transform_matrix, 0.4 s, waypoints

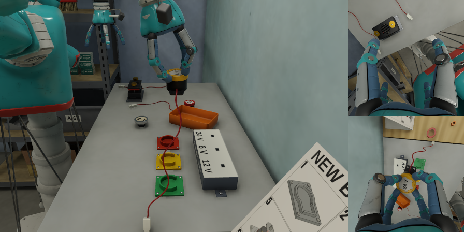R 326 -551 304, 24 -15 -96, -50 83 -25, 33, tips 0 -21 121, 25 0 123, 0 25 122, -26 0 123. L 276 87 254, 0 0 -100, 0 -100 0, 126, tips 0 73 123, 73 0 123, 0 -73 123, -73 0 123. Base. Camera 145 -994 441, 34 83 -44, 93 -37 1
right matrix: -0.835 -0.495 0.238 0.326 -0.536 0.830 -0.152 -0.551 -0.122 -0.255 -0.959 0.304; gripper: 0.033; thumb: 0.000 -0.021 0.121; index: 0.025 0.000 0.123; middle: 0.000 0.025 0.122; ring: -0.026 0.000 0.123
left matrix: 1.000 0.000 -0.001 0.276 0.000 -1.000 0.000 0.087 -0.001 0.000 -1.000 0.254; gripper: 0.126; thumb: 0.000 0.073 0.123; index: 0.073 0.000 0.123; middle: 0.000 -0.073 0.123; ring: -0.073 0.000 0.123
base: 0.000 0.000 0.000

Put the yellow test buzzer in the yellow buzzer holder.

right matrix: -0.527 -0.820 0.224 0.357 -0.847 0.528 -0.060 -0.490 -0.069 -0.222 -0.973 0.225; gripper: 0.018; thumb: 0.000 -0.002 0.110; index: -0.008 0.000 0.103; middle: 0.000 -0.008 0.103; ring: 0.008 0.000 0.103
left matrix: 1.000 0.000 -0.001 0.276 0.000 -1.000 0.000 0.087 -0.001 0.000 -1.000 0.253
